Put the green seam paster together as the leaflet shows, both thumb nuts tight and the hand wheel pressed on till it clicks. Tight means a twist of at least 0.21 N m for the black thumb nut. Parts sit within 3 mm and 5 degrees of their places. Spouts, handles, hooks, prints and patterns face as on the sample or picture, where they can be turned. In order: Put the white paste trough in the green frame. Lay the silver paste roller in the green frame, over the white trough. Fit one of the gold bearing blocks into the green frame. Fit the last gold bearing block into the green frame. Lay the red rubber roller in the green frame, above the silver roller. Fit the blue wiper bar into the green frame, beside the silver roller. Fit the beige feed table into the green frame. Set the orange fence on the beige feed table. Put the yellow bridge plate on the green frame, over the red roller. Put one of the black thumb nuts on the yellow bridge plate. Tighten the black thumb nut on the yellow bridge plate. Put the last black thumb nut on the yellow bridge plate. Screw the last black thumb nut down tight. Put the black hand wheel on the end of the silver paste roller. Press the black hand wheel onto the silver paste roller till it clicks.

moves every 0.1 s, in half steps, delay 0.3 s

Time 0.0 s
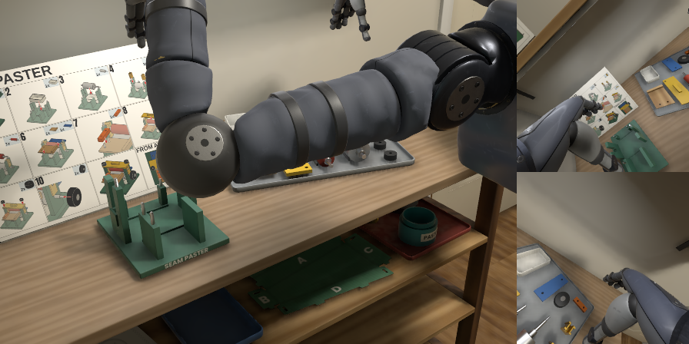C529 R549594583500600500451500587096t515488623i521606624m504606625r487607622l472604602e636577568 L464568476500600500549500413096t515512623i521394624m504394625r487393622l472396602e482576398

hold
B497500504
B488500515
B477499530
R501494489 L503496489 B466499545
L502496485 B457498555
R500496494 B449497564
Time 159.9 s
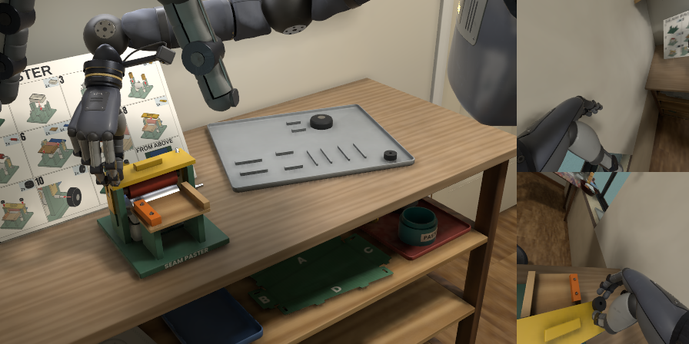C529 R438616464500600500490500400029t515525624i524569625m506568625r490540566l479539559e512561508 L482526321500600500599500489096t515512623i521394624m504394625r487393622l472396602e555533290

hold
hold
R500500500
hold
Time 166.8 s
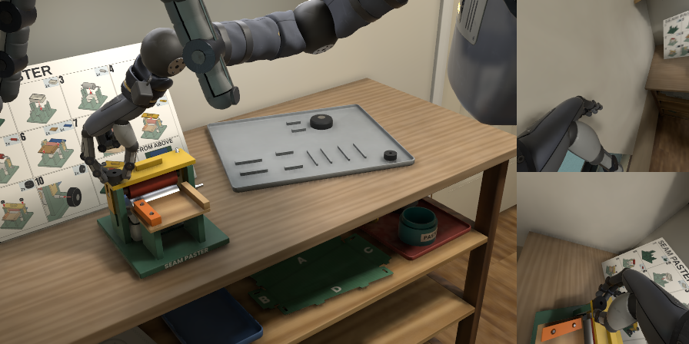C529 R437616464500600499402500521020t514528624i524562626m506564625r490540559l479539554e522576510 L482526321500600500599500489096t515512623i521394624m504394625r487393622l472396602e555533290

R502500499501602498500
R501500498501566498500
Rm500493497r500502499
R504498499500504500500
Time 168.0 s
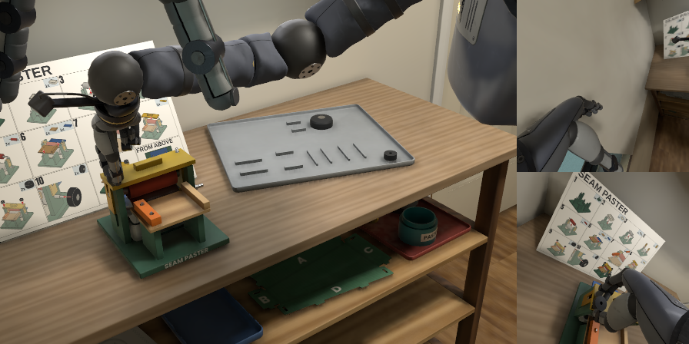C529 R437616464500600500459500591021t515528624i524563626m506564626r490543556l478541551e515574487 L482526320500600500599500489096t515512623i521394624m504394625r487393622l472396602e555533290

R502500501498402501500e530500595
R501502502498402499500t500499500i500502500m500502500
R499500502500402500500t500501500i500503500r500499502l501498502
R500498500500400500500t501501500r500498506l500498505
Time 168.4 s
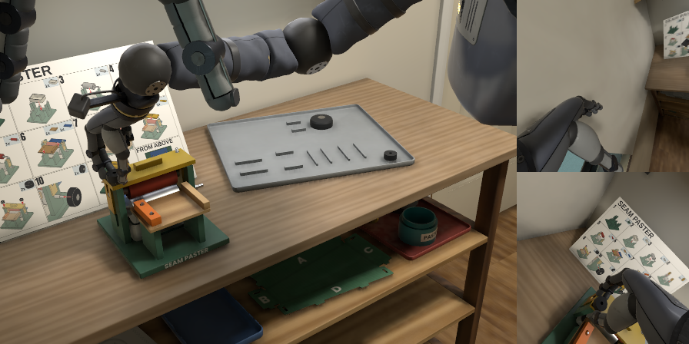C529 R438616464500600500415500552028t514524624i524566626m506568626r490543556l478541551e521577506 L482526320500600500599500489096t515512623i521394624m504394625r487393622l472396602e555533290

R501498502498402501500r500499505l500499504
R499498502496408501500r500499503l500500503
R499498502498412501500r500498503e487464520
R499498502498414501500r500498504l500500502
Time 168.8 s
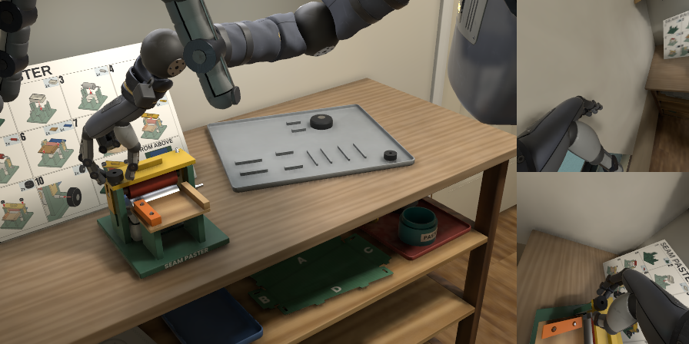C529 R438616464501600501402501480030t515524624i524569626m506569626r490541560l478539554e524572520 L482526320500600500599500489096t515512623i521394624m504394625r487393622l472396602e555533290

R497498503498418501500r500499503
R496498501498418501500r500500502
R498498501500412500500r500501501l501500502
R500498500500416500500r500501501
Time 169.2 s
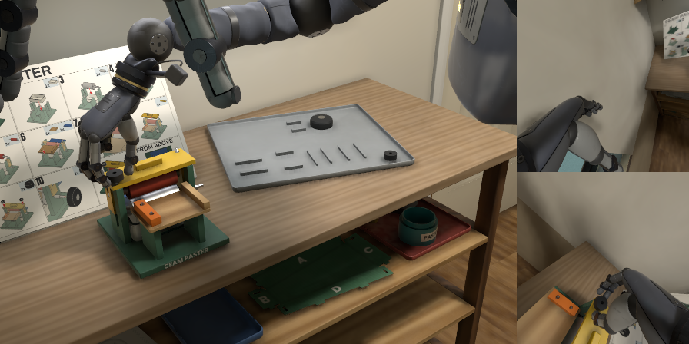C529 R438616464500600500434500425030t515524624i524569626m506569626r490539564l478539557e520566520 L482526321500600500599500489096t515512623i521394624m504394625r487393622l472396602e555533290

R499498498498448501500r500501501
Rl500500501
hold
hold
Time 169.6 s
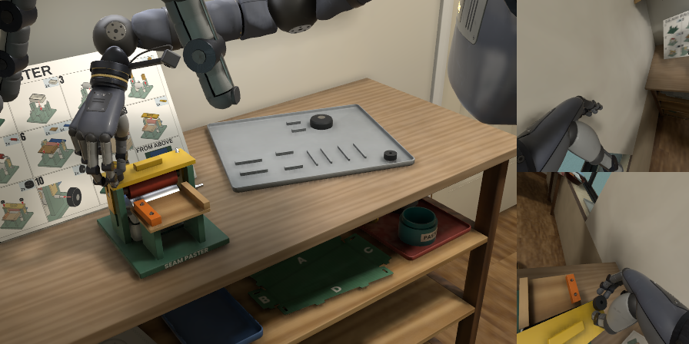C529 R437616464500600500488500401030t515524624i524569626m506569626r490540565l479539559e512560508 L482526320500600500599500489096t515512623i521394624m504394625r487393622l472396602e555533290

hold
Ri500497499m500498499
Rt500504500i500493499m500494499
R500500500502504499500i500494500m500495500
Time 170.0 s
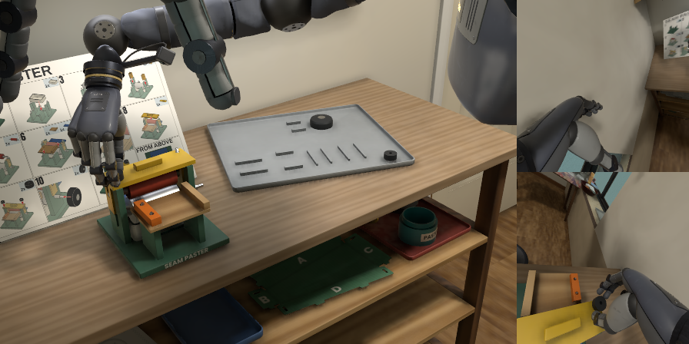C529 R438616464500600499491499400030t515524624i524569626m506569626r490540566l478539559e511560508 L482526321500600500599500489096t515512623i521394624m504394625r487393622l472396602e555533290

R501500502500508500500t500504500i500496500m500496500
R501500502500514500500t500499500i499500500m500496500
R500500500500534500500m500498500
R500502500500558500500t501506499i499496499m500498499e534518557
